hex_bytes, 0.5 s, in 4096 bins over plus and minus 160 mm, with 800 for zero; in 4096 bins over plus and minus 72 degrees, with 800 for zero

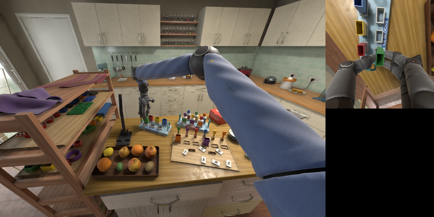R -141 500 759, 0 100 -4, -38 -3 -92, 16, tips 0 -19 176, 15 20 177, -15 19 178. Base. Head -5 30. Camera 640, 0 50 87, 100 0 0

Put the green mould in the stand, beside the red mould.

7A07F288C800800800FE3800800800800800800800800800800800800800800
